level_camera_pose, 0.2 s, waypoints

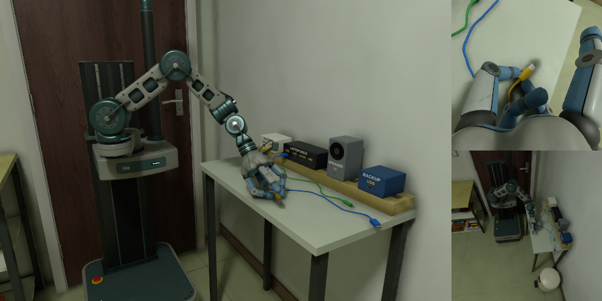R 142 411 872, 42 78 -46, -91 35 -23, 8, tips 0 -29 156, 118 0 143, 0 -2 147, 24 0 99. Base. Camera 421, 0 28 96, 100 1 0
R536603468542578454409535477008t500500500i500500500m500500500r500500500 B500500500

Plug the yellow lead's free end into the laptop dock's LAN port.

R535599468542578454409535477000t500511496m500494496
